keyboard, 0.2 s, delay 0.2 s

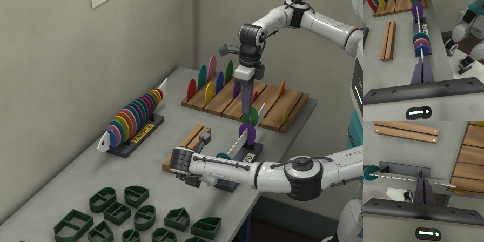R 209 994 1608, 0 100 0, 46 0 89, 3. L 88 1065 1339, 33 71 62, 89 0 -46, 3. Base. Camera 2007, 0 54 84, 100 0 0

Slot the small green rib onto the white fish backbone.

R> f5 x2 L> x3
